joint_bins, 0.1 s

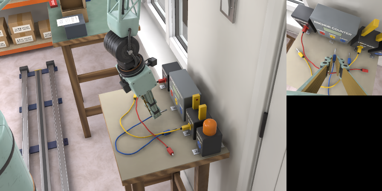R joints 67 59 133 5 -28 5, 263 -578 859, 7 -28 -96, -97 -24 -1, 13. Torso joints 327. Camera -681 -359 1758, 75 -15 -65, -25 -97 -7

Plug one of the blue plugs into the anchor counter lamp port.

128 128 125 135 132 131 0 128
